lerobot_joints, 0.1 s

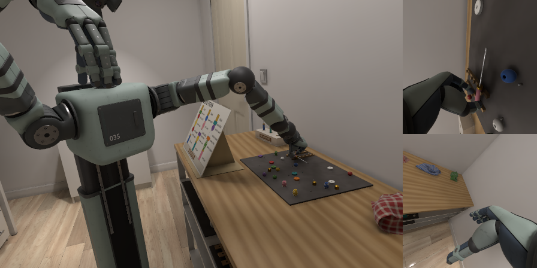R joints 159 27 53 78 75 -32 -44, 517 -220 467, 0 0 -100, 100 0 0, 81, tips 13 -10 103, 18 89 104, 3 90 105, -11 90 102. L joints 106 22 -32 82 23 -6 14, 364 661 31, -53 31 -79, -51 -86 0, 12, tips 12 -22 105, 13 -56 105, 5 -36 62, -8 -33 55. Torso joints 730. Base. Camera 886 -377 482, -70 65 -28, 70 71 -9
{"right_j1.pos": 158.5, "right_j2.pos": 26.6, "right_j3.pos": 53.0, "right_j4.pos": 77.8, "right_j5.pos": 75.0, "right_j6.pos": -31.7, "right_j7.pos": -43.7, "right_grip.pos": 100, "right_thumb_x.pos": 12.5, "right_thumb_y.pos": -10.3, "right_thumb_z.pos": 103.3, "right_index_x.pos": 17.8, "right_index_y.pos": 89.0, "right_index_z.pos": 104.3, "right_middle_x.pos": 3.3, "right_middle_y.pos": 89.6, "right_middle_z.pos": 105.3, "right_ring_x.pos": -10.6, "right_ring_y.pos": 89.9, "right_ring_z.pos": 102.2, "left_j1.pos": 106.3, "left_j2.pos": 22.3, "left_j3.pos": -32.5, "left_j4.pos": 81.6, "left_j5.pos": 22.6, "left_j6.pos": -6.1, "left_j7.pos": 13.7, "left_grip.pos": 14, "left_thumb_x.pos": 12.3, "left_thumb_y.pos": -22.1, "left_thumb_z.pos": 104.5, "left_index_x.pos": 12.8, "left_index_y.pos": -56.2, "left_index_z.pos": 105.3, "left_middle_x.pos": 5.2, "left_middle_y.pos": -36.3, "left_middle_z.pos": 62.3, "left_ring_x.pos": -8.3, "left_ring_y.pos": -33.3, "left_ring_z.pos": 55.0, "t1.pos": 729.7, "forward.pos": 0.0, "left.pos": 0.0, "turn_left.pos": 0.0}

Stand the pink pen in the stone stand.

{"right_j1.pos": 158.5, "right_j2.pos": 26.6, "right_j3.pos": 53.0, "right_j4.pos": 77.8, "right_j5.pos": 75.0, "right_j6.pos": -31.7, "right_j7.pos": -43.7, "right_grip.pos": 100, "right_thumb_x.pos": 12.5, "right_thumb_y.pos": -10.3, "right_thumb_z.pos": 103.3, "right_index_x.pos": 17.8, "right_index_y.pos": 89.0, "right_index_z.pos": 104.3, "right_middle_x.pos": 3.3, "right_middle_y.pos": 89.6, "right_middle_z.pos": 105.3, "right_ring_x.pos": -10.6, "right_ring_y.pos": 89.9, "right_ring_z.pos": 102.2, "left_j1.pos": 105.0, "left_j2.pos": 22.6, "left_j3.pos": -31.9, "left_j4.pos": 80.7, "left_j5.pos": 22.7, "left_j6.pos": -5.9, "left_j7.pos": 14.2, "left_grip.pos": 14, "left_thumb_x.pos": 12.2, "left_thumb_y.pos": -22.2, "left_thumb_z.pos": 104.5, "left_index_x.pos": 12.7, "left_index_y.pos": -56.0, "left_index_z.pos": 105.3, "left_middle_x.pos": 4.7, "left_middle_y.pos": -36.6, "left_middle_z.pos": 61.6, "left_ring_x.pos": -8.3, "left_ring_y.pos": -33.6, "left_ring_z.pos": 54.4, "t1.pos": 729.7, "forward.pos": 0.0, "left.pos": 0.0, "turn_left.pos": 0.0}
